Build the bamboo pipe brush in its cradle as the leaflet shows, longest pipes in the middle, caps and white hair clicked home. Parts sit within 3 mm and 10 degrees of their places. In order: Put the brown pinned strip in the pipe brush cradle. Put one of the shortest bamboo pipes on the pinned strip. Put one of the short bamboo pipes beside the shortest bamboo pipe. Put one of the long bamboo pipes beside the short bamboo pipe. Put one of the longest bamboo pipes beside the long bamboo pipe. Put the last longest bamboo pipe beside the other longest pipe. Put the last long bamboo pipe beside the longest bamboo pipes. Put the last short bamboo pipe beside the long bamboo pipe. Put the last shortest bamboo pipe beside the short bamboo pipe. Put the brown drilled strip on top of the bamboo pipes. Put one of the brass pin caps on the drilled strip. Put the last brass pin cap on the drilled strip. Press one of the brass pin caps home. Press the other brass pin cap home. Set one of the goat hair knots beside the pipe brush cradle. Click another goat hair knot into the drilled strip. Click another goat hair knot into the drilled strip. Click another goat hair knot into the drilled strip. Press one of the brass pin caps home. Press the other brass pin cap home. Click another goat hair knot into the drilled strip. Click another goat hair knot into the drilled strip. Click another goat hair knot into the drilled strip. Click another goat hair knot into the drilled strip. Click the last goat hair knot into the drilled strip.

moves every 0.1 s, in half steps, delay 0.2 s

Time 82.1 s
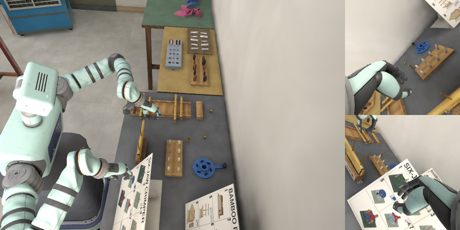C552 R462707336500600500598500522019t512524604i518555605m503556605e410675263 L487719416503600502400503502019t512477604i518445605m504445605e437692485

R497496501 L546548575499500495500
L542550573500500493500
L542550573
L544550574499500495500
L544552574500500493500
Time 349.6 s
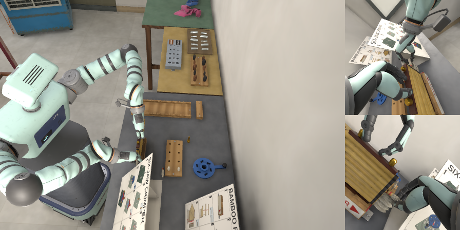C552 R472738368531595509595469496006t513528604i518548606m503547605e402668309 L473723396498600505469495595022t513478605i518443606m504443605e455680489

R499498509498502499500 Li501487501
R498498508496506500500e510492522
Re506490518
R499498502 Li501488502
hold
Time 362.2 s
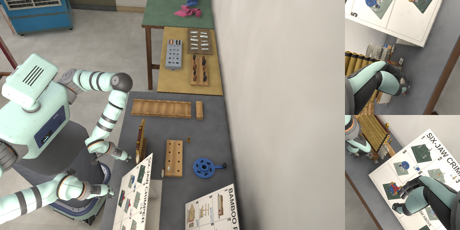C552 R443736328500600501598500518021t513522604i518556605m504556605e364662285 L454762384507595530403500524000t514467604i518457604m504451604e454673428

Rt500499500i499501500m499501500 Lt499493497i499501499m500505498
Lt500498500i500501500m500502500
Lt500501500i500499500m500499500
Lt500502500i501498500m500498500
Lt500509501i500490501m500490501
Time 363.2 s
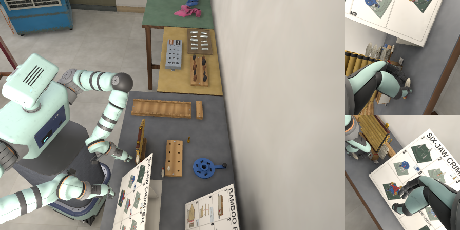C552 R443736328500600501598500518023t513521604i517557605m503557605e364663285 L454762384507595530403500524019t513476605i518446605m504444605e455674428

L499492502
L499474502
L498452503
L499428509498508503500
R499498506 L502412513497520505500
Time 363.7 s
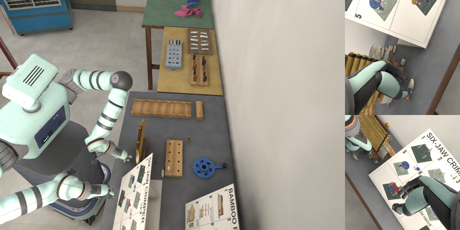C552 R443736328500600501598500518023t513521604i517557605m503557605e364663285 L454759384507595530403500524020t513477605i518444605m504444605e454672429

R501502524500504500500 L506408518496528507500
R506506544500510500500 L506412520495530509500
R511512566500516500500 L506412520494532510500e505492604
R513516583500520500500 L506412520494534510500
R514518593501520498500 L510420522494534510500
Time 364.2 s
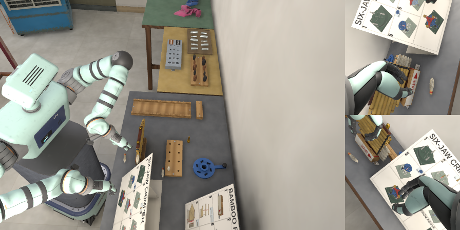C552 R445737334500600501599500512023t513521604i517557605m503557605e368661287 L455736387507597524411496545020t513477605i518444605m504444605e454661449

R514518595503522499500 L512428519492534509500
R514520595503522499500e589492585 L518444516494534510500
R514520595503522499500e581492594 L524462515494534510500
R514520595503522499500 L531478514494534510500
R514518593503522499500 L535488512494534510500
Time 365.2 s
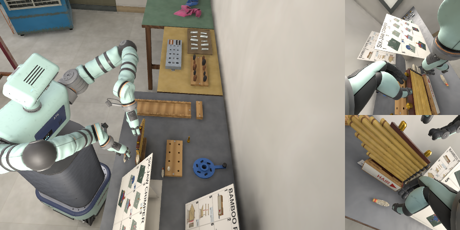C552 R453750383500600503596501474023t513521604i517557605m503557605e407658332 L469715395500600509458492590020t513477605i518444605m504444605e453672485

R497504498501500498500 L505530499
R497498498 L497528501
L496520500
L497516501500500500500
L498514499
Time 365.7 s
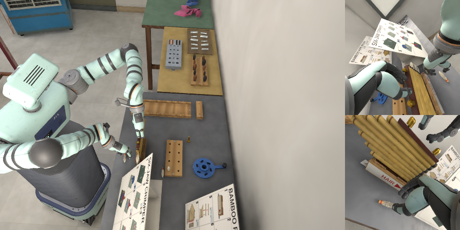C552 R454753385501600504596500473023t513521604i517557605m503557605e410661336 L473721396498600506468493595020t513477605i518444605m504444605e454678488

L497510498
L497510501
L499510502i500497502
hold
Li500496502
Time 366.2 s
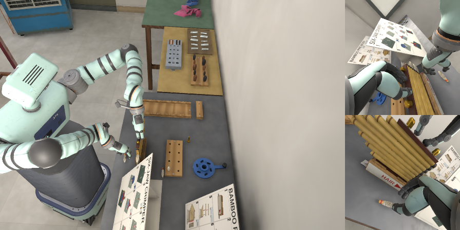C552 R454753385501600504596500473023t513521604i517557605m503557605e410661336 L472723396498600506468494595019t513477605i518446604m504444605e455680488

Li500495502
Li500494502
hold
Li500493502
R501496498 Li500493502
Li500492502
hold
Li500491502
hold
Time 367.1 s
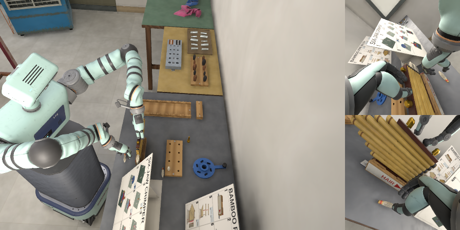C552 R454753385501600504596500473023t513521604i517557605m503557605e410661336 L473723396498600505468494595019t513477605i517446605m504444605e455680488

R498500499500496500500
R498504499500490500500 Li501490502
R498506499500484500500
R498508499500480500500 Li501490501
R498510499500480500500
R498510499500480500500 Li501489502
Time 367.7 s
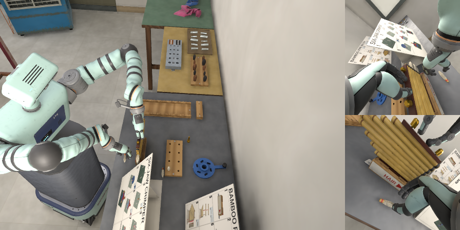C552 R454754385501600503598500480023t513521604i517557605m503557605e411663333 L473723396498600505468494595020t513477605i517446605m504444605e455680488

R497508501500480500500 Li501489502
R497508498500480500500
R497512498500482500500
R498516499502482501500 Li501489502
R498520499502486501500
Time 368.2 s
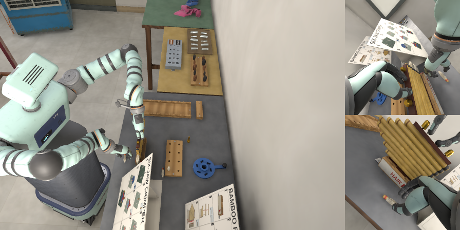C552 R453757385500600503600500499023t513521604i517557605m503557605e411667328 L473723396498600505468494595020t513477605i518445605m504444605e455680488

R498526499500492500500
R498520499e508516502 Li501488502
R498508499e503506502
Re502504501
hold
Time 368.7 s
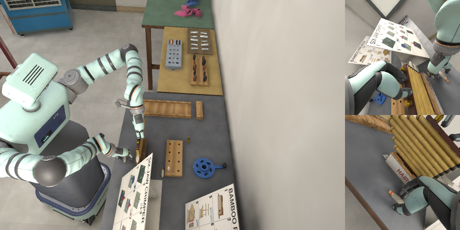C552 R453763385499600503600500509023t513521604i517557605m503557605e413672326 L473723396498600505468494595020t513477605i518445605m504444605e455680488

Li500488502
hold
hold
R500500496 Li501488502
hold
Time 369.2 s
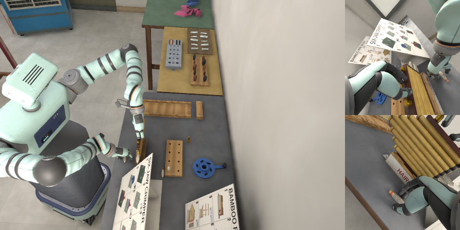C552 R453763385499600503600500509023t513521604i517557605m503557605e413672326 L473723396498600505468494595021t513477605i517444605m504444605e455680488

hold
Rm501501501
Rt499499500i501501500
Rt499503500i501498500m500498500
Rt499505500i500495500m500496500
Rt500505500 Li501488503
Rt500505500i500495500m500496500
Rt500505500i500495500m500496500
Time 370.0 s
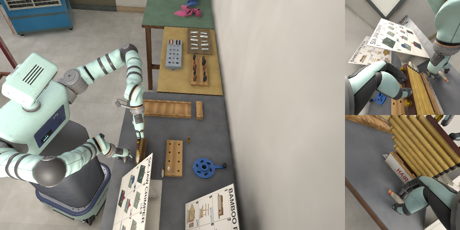C552 R453763385500600503600500509020t512523604i518556605m503556605e413672325 L473723396498600505468494595021t513477605i518444605m504444605e455680488

Rt500505500i500495500m500496500
Rt500506500i500495500m500496500 Li501487501
Rt500507499i500495500m500495500
Rt500502499i500499500m500495500
Rm500497500 Li501487501
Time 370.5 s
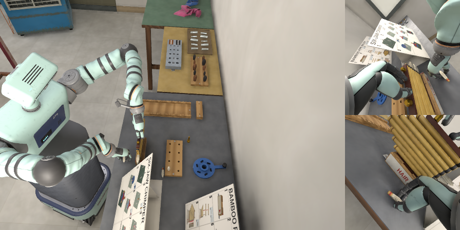C552 R453763385499600503600500509010t512526605i518549606m504549605e413672325 L473723396498600505468495595020t513477605i518445606m504444605e455680488

Rt501509498i499495498m500500499
Rt501514496i499492497m500499499
R498498499t501518495i499490497m500498499 Li502487501
R501478498t501516495m500497498
R501454494i500490496m500496498
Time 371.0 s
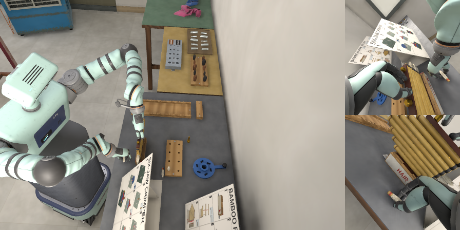C552 R453763385499600503600500509007t513527605i517547606m503548605e413672325 L473723396498600505468495595020t513477605i518444606m504444605e455680488

R502430485t502514496
R505414473e457440478
R508406465e447436475 Li501487502
R510406461501500498500e445444471
R519412458501504494500 Li500487502
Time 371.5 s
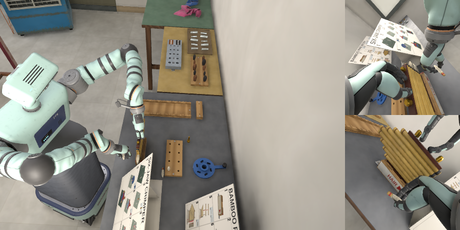C552 R454749381500600503600500509006t512529605i518547606m503548605e406662322 L473723396498600505468495595021t513477605i518444605m504444605e455680488

R527424456503506488500
R536452461506510478500
R542482470508512472500
R547506477508512472500
R545520483508510475500
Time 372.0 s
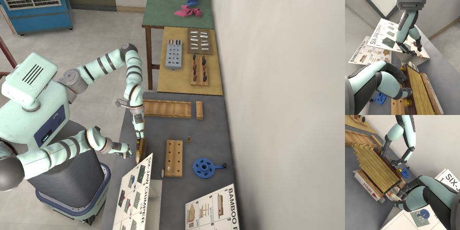C552 R460728371510599506599490505006t512529605i519547606m503548605e394653313 L473723396498600505468494595021t513477605i517443605m504444605e455680488

R535528489505506484500
R524528496 Li501487502
R512518500
hold
hold
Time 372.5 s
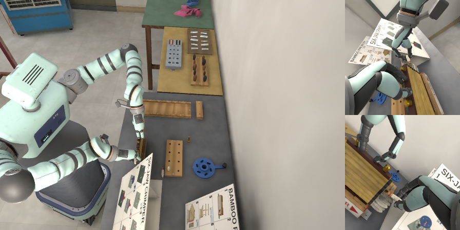C552 R471733367527596509596473497006t512529605i519547605m503548605e399662310 L473723396498600505468494595021t513477605i517444605m504444605e455680488

hold
R504500500
R508502502 Li502487502
R505502503
R502498501
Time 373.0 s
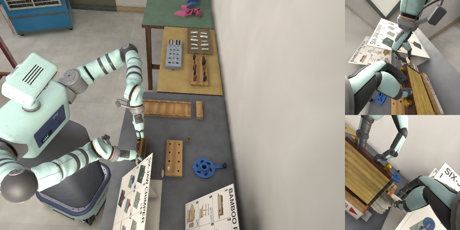C552 R472734368527596509596473497006t512529605i519547605m503548605e400663310 L473723396498600505468494595021t513477605i518444605m504444605e455680488

R500498500t503515495m501495498
Li501487502
hold
hold
hold
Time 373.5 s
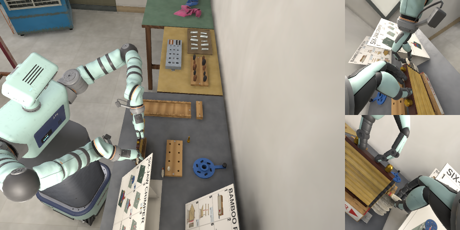C552 R473735368527596509596473497006t512529605i519547605m504548605e401664311 L473723396498600505468494595021t513477605i518444605m504444605e455680488

R500498500
R501498503500502500500
R499498506498504499500e506496513 Li501487502
R495498509496510500500e508486529
R493498507494518499500
R497496505496514500500
R499498502
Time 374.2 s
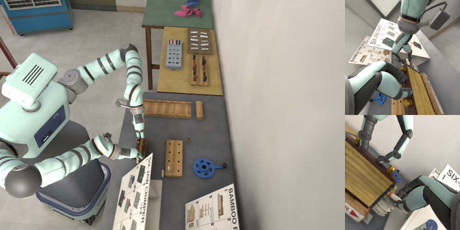C552 R473735370528596507596473493006t512529605i519547606m504548605e402662314 L473723396498600505468494595020t513477605i518444605m504444605e455680488

hold
hold
R498498499500504500500t504518494i498489496m500494497 Li500487502
R496498502497508501500t505526488i498483492m500491495
R497498505497508501500t506530485i498480490m500490494
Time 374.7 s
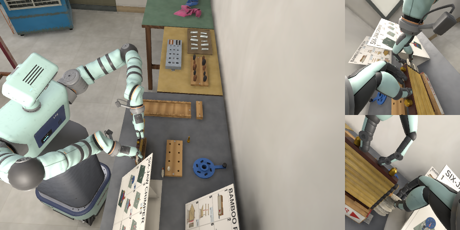C552 R472734371528596503595472488006t512529605i519547606m504548605e403661318 L473723396498600505468495595021t513477605i518444605m504444605e455680488

R498498508497506501500t506531485m500490495
R499498509
R500498512 Li501487501
R500498512 Li502486501
R499498513
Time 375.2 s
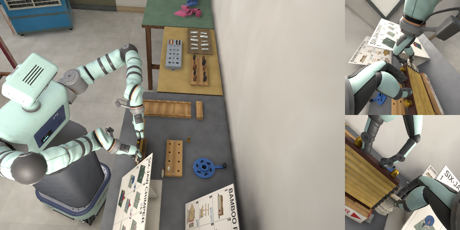C552 R472734372528596500595472483005t512529605i517547605m503547605e404659322 L473723396498600505468495595020t513477605i517445606m504444605e455680488

hold
R498498511 Li502484502
Li501484502
Li501485502
R499498509
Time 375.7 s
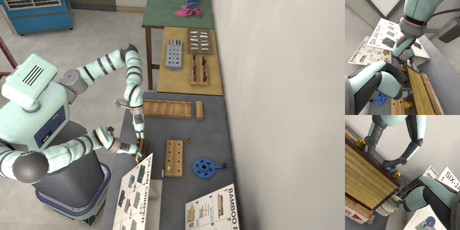C552 R472734373528596499595472483005t511530605i517547605m503548605e405659323 L473723396498600505468494595020t513477605i518444605m504444605e455680488

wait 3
Li501489502
hold
Li500490502
Li500491501
hold
R499498509t509530485i499480490m501489494 Li500492501
R499498502
R499498495 Li500493501
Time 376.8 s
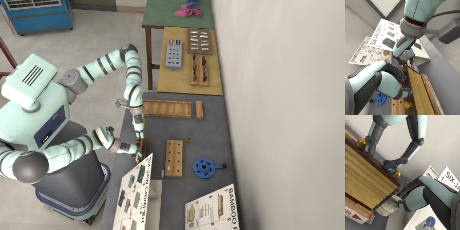C552 R472734373528596499595472483005t511530605i517547605m503548605e405659323 L472723395498600505468495595022t513477605i518441606m504444605e455680488

R498498492
R499498490 Li500495501
Li500497500
Li500499500
hold
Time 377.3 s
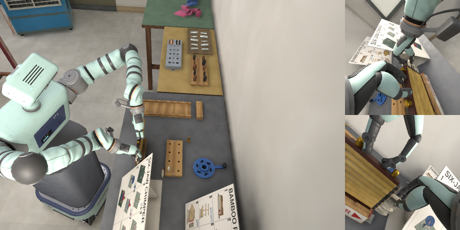C552 R472734372528596500595472483005t513529605i517547605m502547604e404660321 L472723396498600504468495595023t513477605i518439606m504444605e455680488

Li500501500
R500498496501500498500 Li500501500
R501498494503496499500t505530485 Li500502500
R501498494503492499500 Li500502500
R501498494503490499500 Li500503500
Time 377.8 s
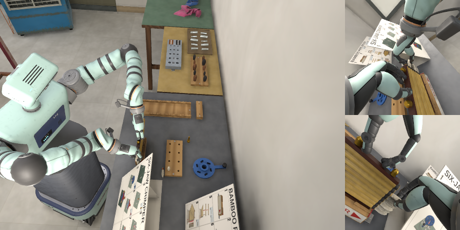C552 R472735371528596500595472483005t513529605i517547605m502547604e404660321 L473723396498600504468495595023t513477605i518440606m504444605e455680488

R503498495503492499500
Li500503501
R500498500502498501500
Li499503500
R502498501500500500500
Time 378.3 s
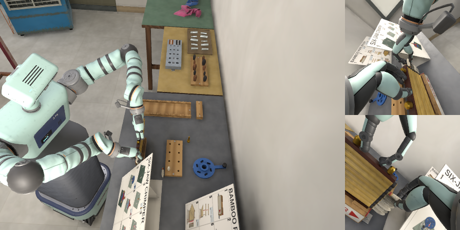C552 R472734370529596504595472489005t513529605i517547605m502547604e403661316 L473723395498600505468495595022t513477605i518442605m504444605e455680488

R502498501
Rt504528487i499481491m502491496 Li500504500
Rt503524490i499484493m502492497
Rt503522491i499486494m502493497
Rt503520493i499487495m501494497
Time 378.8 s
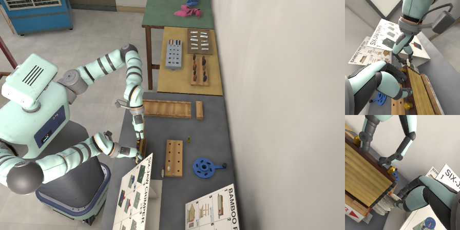C552 R472734370528596505596472490005t513529605i517547605m502547604e403661316 L473723395498600505468495595021t513477605i518442606m504444605e455680488

R500498500500498500500t503518494 Li499504499
Rt503517494i501488496
Ri501489496m500495498
Rt502517494 Li500504499
Rt501516495
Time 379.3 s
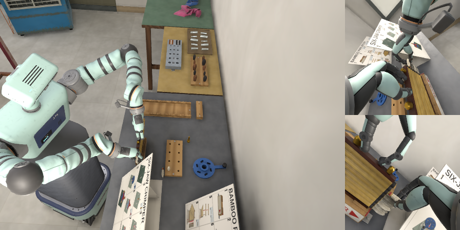C552 R472734370528596505596472491006t513528605i517547606m504547605e403662315 L473723395498600505468495595021t513477605i517443605m504444605e455680488

hold
R499498502 L498510503i500500501
R498498503i498490496
R500498504t502516495 Li500497502
Li500496502
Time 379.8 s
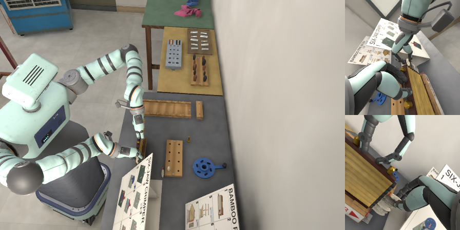C552 R473734370528596505596472491006t513528605i519547606m504547605e403662315 L473723395498600505468494595018t513477605i517448604m504444605e455680488

Li500495502
Li501494502
Li501493502
R498500499502498501500 Li501492502
R500500496503492499500
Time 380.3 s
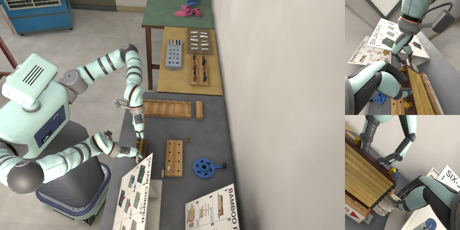C552 R473734370528596505596472491006t512528605i517547606m504547605e403662316 L473723396498600505468494595018t513477605i517448605m504444605e455680488

R502498492503490499500 Li501491502
R502498492504492500500 Li501491502
R501498494 Li501490502
R499498497500498500500 Li500489502
hold
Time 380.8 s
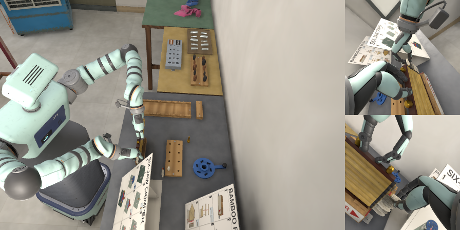C552 R473735369528596509596473496006t513528605i517547606m504547605e402663312 L473723396498600505468494595019t513477605i518447605m504444605e455680488

Li500488502
hold
Li501488502
Li501487502
R500500496
Li501486502
R499498497
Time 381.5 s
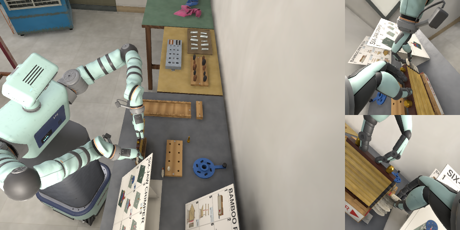C552 R473735369528596509596473496006t513528605i517547606m504547605e401663312 L473723396498600505468494595019t513477605i517446605m504444605e455680488

hold
Li501486502
Li502485502
R500498496
R499498495
R497500493 Li501484502
R499500495
hold
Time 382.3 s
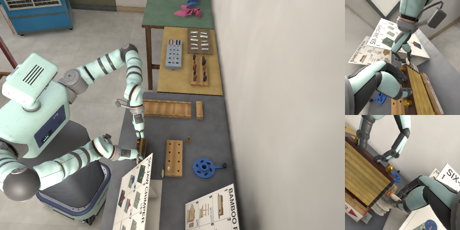C552 R473735368528596509596473496006t513528605i517547606m504547605e401664311 L473723396498600505468494595020t513477605i518445605m504444605e455680488

hold
R500498500
R499498502 Li501483502
R499498506
R498498508500502500500
R498498508497508501500
